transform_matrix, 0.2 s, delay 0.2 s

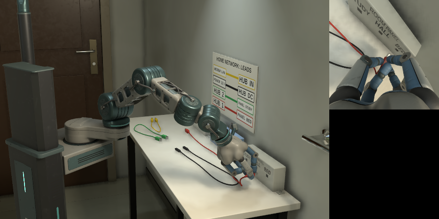R 226 -710 62, 49 -30 -82, -52 -86 0, 10, tips 0 -14 159, 22 0 157, 0 15 160, 12 0 137. Base. Camera -942 -1349 666, 72 63 -28, 66 -75 0
matrix: 0.700 -0.517 0.493 0.226 -0.421 -0.856 -0.300 -0.710 0.577 0.003 -0.817 0.062; gripper: 0.010; thumb: 0.000 -0.014 0.159; index: 0.022 0.000 0.157; middle: 0.000 0.015 0.160; ring: 0.012 0.000 0.137
base: 0.000 0.000 0.000

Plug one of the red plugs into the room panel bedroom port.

matrix: 0.694 -0.531 0.486 0.232 -0.430 -0.847 -0.312 -0.723 0.578 0.007 -0.816 0.057; gripper: 0.000; thumb: 0.000 -0.005 0.154; index: 0.021 0.000 0.158; middle: 0.000 0.003 0.155; ring: 0.012 0.000 0.138
